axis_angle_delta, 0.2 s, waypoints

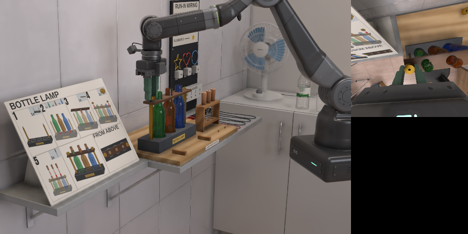R 677 -148 212, 0 0 -100, -75 -66 0, 26. Camera 1042 1489 586, -26 -93 -26, -97 26 2

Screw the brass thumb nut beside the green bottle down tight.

position: 0.0 0.0 0.0; rotation: 0.00 0.01 -1.00 7.5; gripper: 0.0
